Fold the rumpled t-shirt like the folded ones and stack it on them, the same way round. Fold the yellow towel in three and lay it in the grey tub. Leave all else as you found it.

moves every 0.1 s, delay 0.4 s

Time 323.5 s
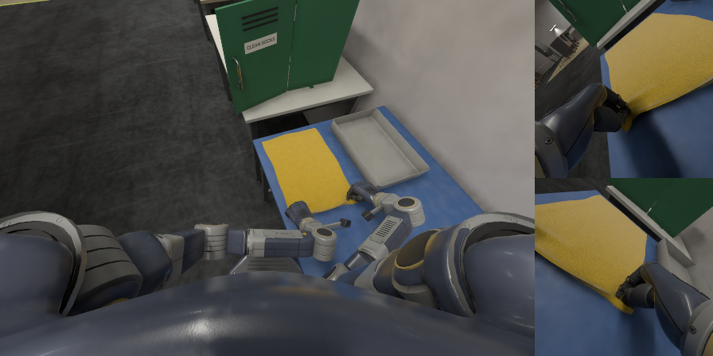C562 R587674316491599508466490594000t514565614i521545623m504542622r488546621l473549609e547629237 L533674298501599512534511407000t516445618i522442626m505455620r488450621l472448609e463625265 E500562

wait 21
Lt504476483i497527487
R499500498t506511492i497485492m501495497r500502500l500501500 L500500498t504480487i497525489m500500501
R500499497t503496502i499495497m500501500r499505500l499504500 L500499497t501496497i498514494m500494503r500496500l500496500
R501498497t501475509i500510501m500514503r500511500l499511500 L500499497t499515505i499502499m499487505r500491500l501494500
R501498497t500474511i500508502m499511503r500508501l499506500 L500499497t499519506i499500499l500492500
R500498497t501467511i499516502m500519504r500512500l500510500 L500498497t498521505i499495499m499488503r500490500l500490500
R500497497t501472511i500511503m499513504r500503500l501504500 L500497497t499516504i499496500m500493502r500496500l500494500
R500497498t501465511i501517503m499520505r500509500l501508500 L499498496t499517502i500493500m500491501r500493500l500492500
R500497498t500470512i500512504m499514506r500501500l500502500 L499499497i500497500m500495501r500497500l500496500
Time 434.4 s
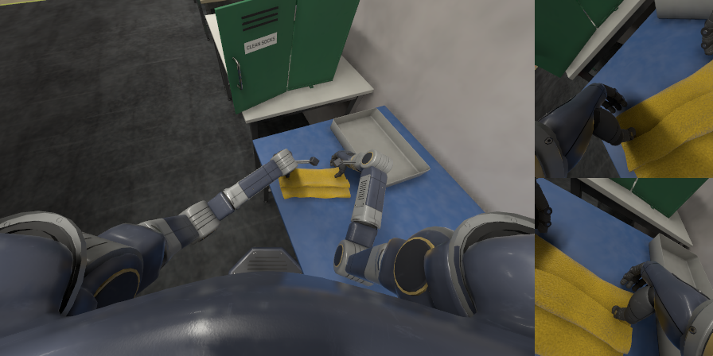C562 R575670347491599494494505600042t515519624i521576625m504577625r488578622l472580609e559629252 L523670347510599494499494400042t515480624i521423625m504423625r488422621l472420609e454622275 E500562

R499503499 Lt500503500
Rt500498500 Lt500503501
Rt500497501 Lt501504501
hold
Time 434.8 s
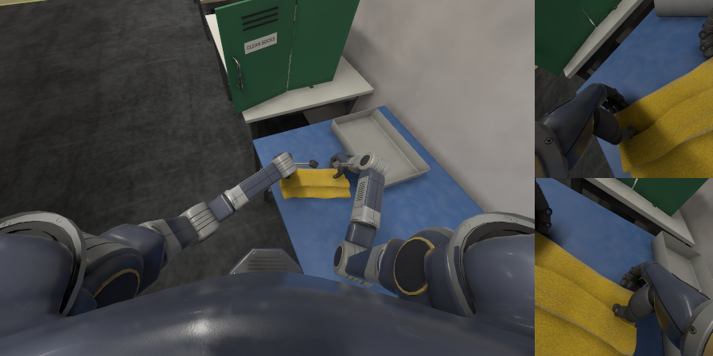C562 R575673348490599494494505600042t515519624i521576625m504577625r488577622l472579609e559629252 L523673347510599495499495400042t515480624i521424625m504423625r488423621l473421609e454622275 E500562

L499502498
hold
Rt500499500r500496500l500496500 Lt500501500r500503500l500503500
R499502497t500509499i500496500m500497500r500494500l500494500 L499502497t500495499i499503500m500501500r500506500l500505500
R499502496499499500500t501517497i500491499m500495499 L499502496t500497500i500504500m500504500r500503500l500503500
Rt502522495i500489498m500494498r500496500l501497500 L499502496499499500500t500497500i500502500m500501500r500503500l500503500
R500502497499500499500t502520495i500490498m500493498r500496500l501496500 Lt501489498i500505499m500503499r500502500l500503500
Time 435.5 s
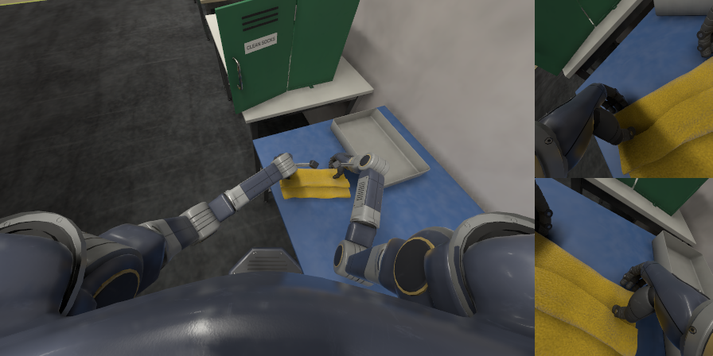C562 R575673348490599494494505600043t515518625i521576625m504576625r488576622l472578609e559629252 L523673347511599494499495400043t515482624i521424625m504423625r488423621l473422609e454622275 E500562

Rt501513496i500492498m500494499r500495500l500495500 L500503497t502481496i499509498m500505499r500503500
R500501497499500500500m500495500r500495500l500495500 L499502497499500500500t502481495i499510498l500502500
Ri499495499m500496500r500495500l500496500 L499502497t501485496i500508498m500505499r500503500l500503500
R500500497499500500500t500505499m500497500l500497500 L499502497t501490497i500507499m500505499r500504500l500504500
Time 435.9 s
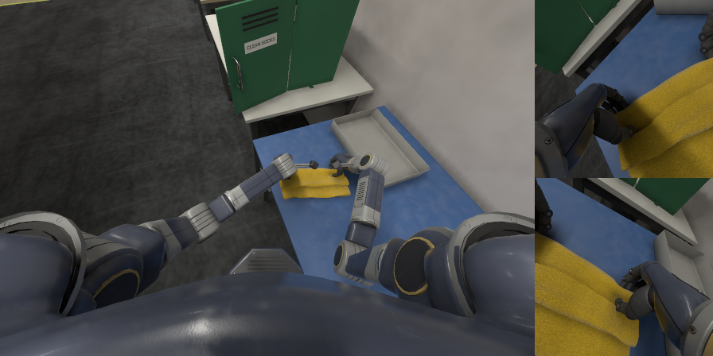C562 R575674347491599492494507600013t517538620i521565623m504569624r488569622l473571609e559629252 L523673346511599493500493400032t515475623i521429625m504426624r488429621l473427609e454622275 E500562

R500500496t500507499i500494500m500497500r500497500l500497500 L499502496499500501500t500493498m500505499r500505500l500504500
R500501496499500500500t500507498i500494499m500497500 L499502496t500494499i500505500m500505500l500503500
R500501496t500509497i500492498m500496499r500497500l500497500 L498502496499500500500t500494499i500506499m500504500r500503500l500503500
R500501496498500500500i500492498m500495499r500496499l500497500 L498502495498500500500t500493498i500506499m500504500r500503500l500503500
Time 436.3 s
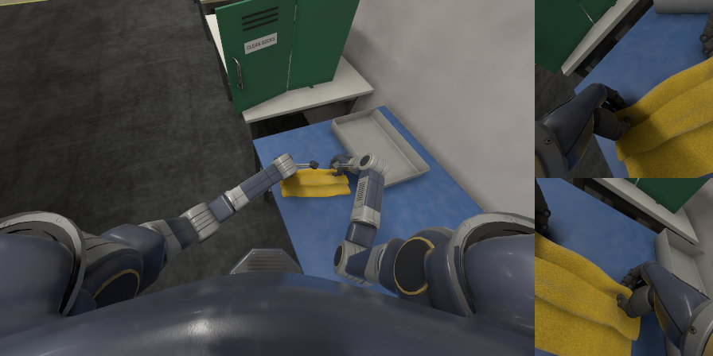C562 R575674346490599491493508599009t516540620i520563624m504564624r488564622l472566609e559629252 L524674345511599493500493400011t517460620i521436623m504432624r488432621l473431609e454622275 E500562

R500502496 Lt501492498i500507499m500505500r500504500l500504500
R500502496499500499500t500510497i500492498 L499503496
Ri499491498m500496499l500499500 L499503496499500500500t501492497i499507498m500504499r500503500l500503500
R500501497499500500500t500511496r500498500l500499500 Lt501490497i499508498m500505499r500503500l500503500
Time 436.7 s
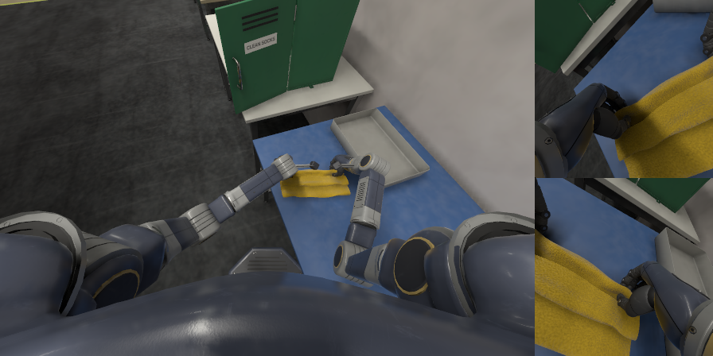C562 R575673345490599489493510599007t517540621i521562624m504563624r488561622l472563609e559629252 L524673344511599491500491400007t516459620i521439624m504435624r488436621l472435609e454622275 E500562

Rm500495499l500498500 Lt501490496
R500502498t501512496i500490497r500498500 L498503498
L498503498498500501500t501489496i500509498m500504499r500502500l500501500
Rm500495498r500498500l500499500 L498503497l500501500
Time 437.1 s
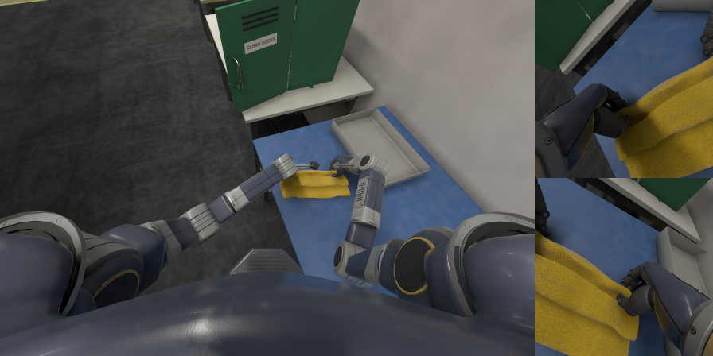C562 R575673344491599489493510599007t517540622i521562625m504562624r488560621l472561609e559629252 L524673344511599491500491400005t516458621i521440624m504438624r488439622l472438609e454622274 E500562

R500502498499500500500t500513495i499489497 Li500509497m500504499r500502500
Rm500494498r500498500l500499500 Lt501487495m500505499r500502500l500502500
Li499509497
R500502497
